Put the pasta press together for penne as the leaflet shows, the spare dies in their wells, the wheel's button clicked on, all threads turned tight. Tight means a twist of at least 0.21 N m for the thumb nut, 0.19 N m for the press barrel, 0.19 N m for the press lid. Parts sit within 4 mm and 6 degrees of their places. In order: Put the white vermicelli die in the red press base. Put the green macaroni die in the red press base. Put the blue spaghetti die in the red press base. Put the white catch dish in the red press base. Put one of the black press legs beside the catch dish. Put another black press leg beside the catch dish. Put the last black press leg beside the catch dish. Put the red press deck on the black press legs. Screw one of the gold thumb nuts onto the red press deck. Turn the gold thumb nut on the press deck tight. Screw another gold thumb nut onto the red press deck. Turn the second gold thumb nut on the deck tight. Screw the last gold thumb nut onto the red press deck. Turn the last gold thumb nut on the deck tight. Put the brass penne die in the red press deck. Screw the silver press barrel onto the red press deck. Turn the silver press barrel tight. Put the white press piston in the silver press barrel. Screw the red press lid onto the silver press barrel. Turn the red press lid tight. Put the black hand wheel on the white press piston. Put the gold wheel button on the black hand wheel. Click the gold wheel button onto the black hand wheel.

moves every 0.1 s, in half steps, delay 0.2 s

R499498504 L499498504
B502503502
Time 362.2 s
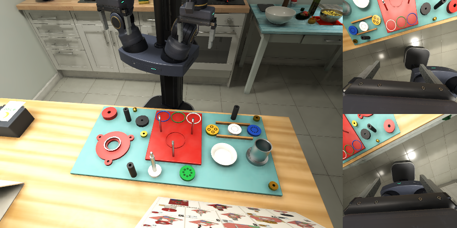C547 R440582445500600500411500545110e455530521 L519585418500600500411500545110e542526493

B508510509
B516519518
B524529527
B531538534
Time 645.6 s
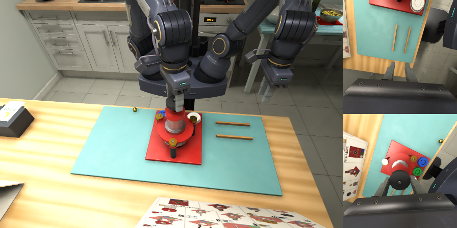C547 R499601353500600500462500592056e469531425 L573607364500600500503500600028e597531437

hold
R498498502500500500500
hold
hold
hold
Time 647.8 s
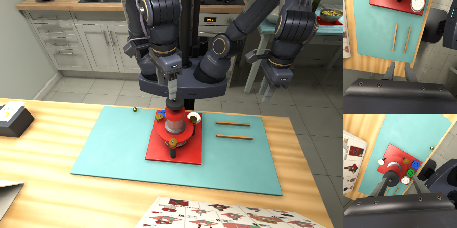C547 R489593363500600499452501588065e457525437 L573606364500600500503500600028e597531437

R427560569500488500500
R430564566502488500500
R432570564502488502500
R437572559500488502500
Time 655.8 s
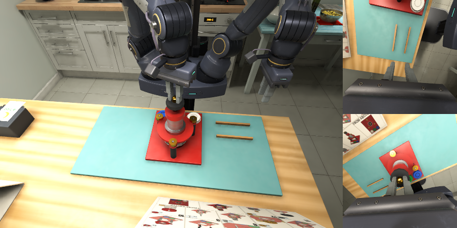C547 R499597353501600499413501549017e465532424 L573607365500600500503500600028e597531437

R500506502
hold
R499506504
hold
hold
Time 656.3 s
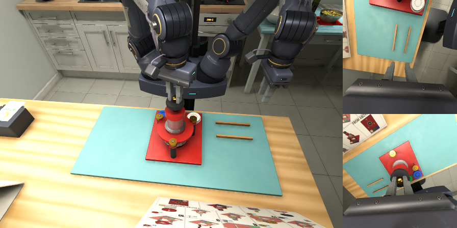C547 R499597353501600500413501549017e465532424 L573606364500600500503500600028e597531437

R500498502
hold
hold
hold
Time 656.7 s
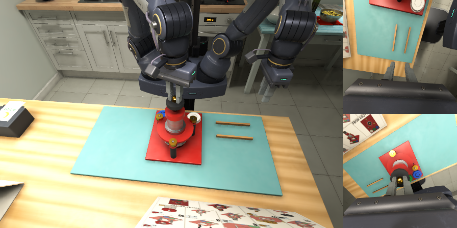C547 R499597353501600500413500549017e465532424 L573607364500600500503500600028e597531437

R497500504498500500515
hold
hold
hold
hold
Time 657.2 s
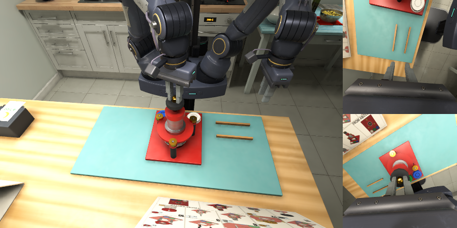C547 R499597353501600499413501549031e465531424 L573606364500600500503500600028e597531437

hold
R500486502
R500476502
R500478502
R497486504
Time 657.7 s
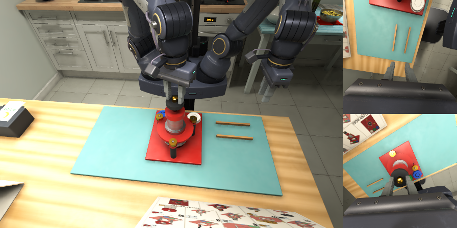C547 R499596353501600500413501549032e465531424 L573606364500600500503500600028e597531437

hold
hold
R500498502502500500468
hold
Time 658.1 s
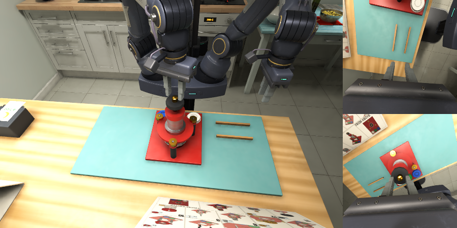C547 R499593353501600499413501549032e465531425 L573606364500600500503500600028e597531437

hold
hold
hold
hold
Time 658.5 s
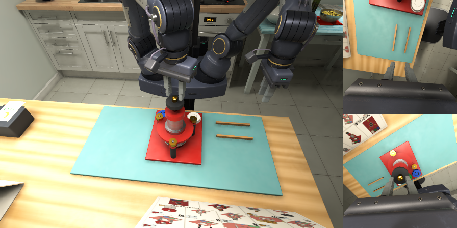C547 R499593353500600500413500549025e465532424 L573606364500600500503500600028e597531437

hold
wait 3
R498502502
R498506502
R497510504
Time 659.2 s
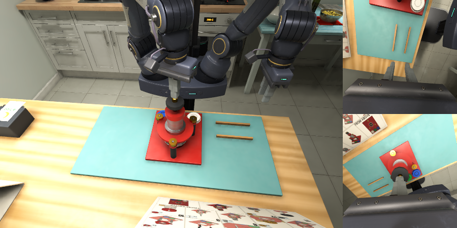C547 R499593353500600500413500549000e465532424 L573606364500600500503500600028e597531437

R497512504
R498518502
R498522502
R497526504
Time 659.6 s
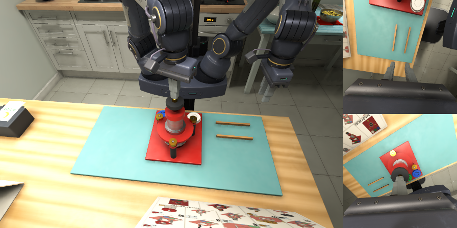C547 R499594353501600500413501549000e465531424 L573606365500600500503500600028e597531437

R497532504
R498536502
R498540502
R498542502
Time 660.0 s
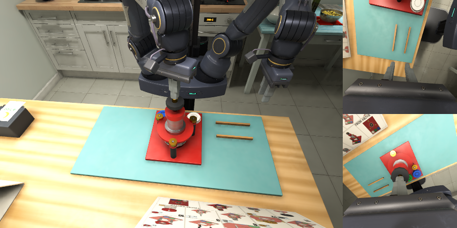C547 R499594353501600499413501549000e465531424 L573606365500600500503500600028e597531437

R498500500502500500500
R498500502
hold
hold
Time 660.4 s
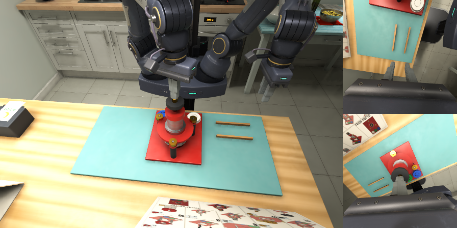C547 R499594353501600500413501549000e465532424 L573607364500600500503500600028e597531437

hold
hold
R490484510502500502500
R475466522502500502540
